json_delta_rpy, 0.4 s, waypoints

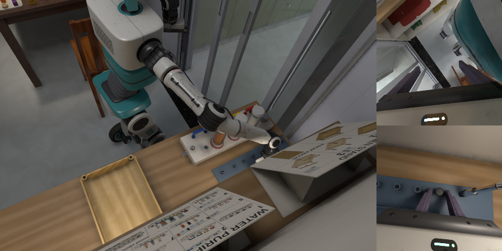R 262 -835 28, -7 -48 -88, -99 14 0, 44. L 241 -39 228, 0 0 -100, -84 54 -1, 128. Base. Camera -366 -873 1164, 37 37 -85, 80 -60 9

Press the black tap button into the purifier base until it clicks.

{"right": {"position": {"x": -0.2, "y": 0.1, "z": 0.0}, "rotation": {"roll": -0.1, "pitch": 0.0, "yaw": 0.3}, "grip": 0.00}, "base": {"forward": -0.2, "left": 0.0, "turn_left": 0.0}}
